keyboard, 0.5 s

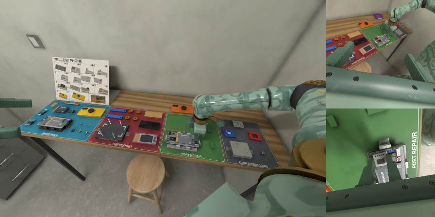R 164 521 370, 1 100 0, -16 0 -99, 25. L -322 196 193, 79 39 47, 54 -9 -84, 110. Base. Camera 567, 0 67 74, 100 0 0

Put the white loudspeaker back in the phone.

R> d1 f1 z15
